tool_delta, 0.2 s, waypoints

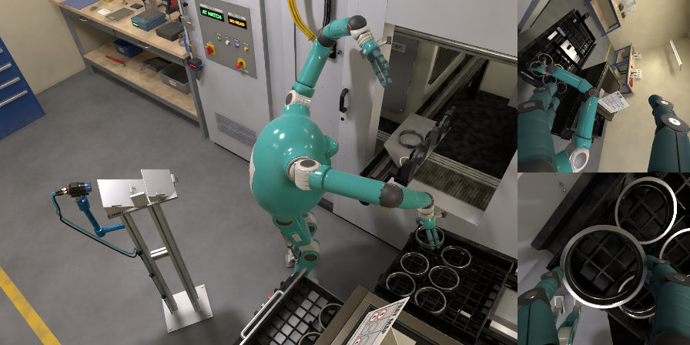R 636 1549 1045, 27 96 -8, 7 -11 -99, 112, tips 0 -65 147, 12 64 148, -12 64 148. L 395 835 1267, 36 45 -82, -22 -81 -54, 126, tips 0 75 145, 12 -74 147, -12 -74 147. Base. Camera 2363, -6 72 70, 100 9 0

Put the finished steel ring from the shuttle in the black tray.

R496496509500500500485t500540501i500470502m500470502 L500499499t500500500i500501500m500501500 B500500500
